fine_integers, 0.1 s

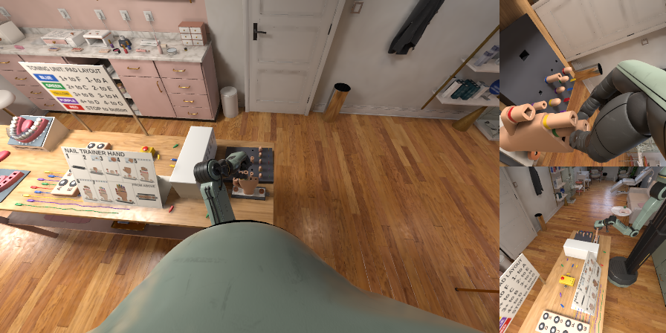R 537 -34 1047, -6 -48 -88, 96 -26 8, 3, tips 19 42 148, 23 73 150, 8 54 75, -13 52 68. Base. Head -6 55. Camera 101 -7 1722, 57 -6 -82, -10 -99 0
53714,-3363,104681,21913,16422,-4824,260,1908,4179,14793,2310,7264,14978,846,5434,7531,-1346,5157,6751,0,0,0,-1037,9599

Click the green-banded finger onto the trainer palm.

53713,-3345,104467,21899,16482,-4857,0,1908,4079,14793,2210,7264,14978,845,5438,7524,-1345,5164,6753,13,-1,-4,-1057,9595
